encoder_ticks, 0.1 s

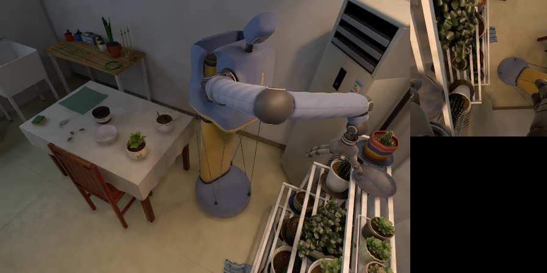R joints 121 19 -111 108 -71 24 -24, 701 9 1222, 0 0 -100, -93 -36 0, 152, tips 0 -118 157, 15 118 160, -15 118 160. Torso joints 812. Base. Camera 895 -908 2140, -56 42 -72, 59 81 2
3420,2265,788,3272,1235,2320,1777,152,0,-118,157,15,118,160,-15,118,160,812,0,0,2048

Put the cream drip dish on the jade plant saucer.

3420,2265,788,3272,1235,2320,1777,152,0,-119,156,15,119,160,-15,118,160,812,-12,3,2002
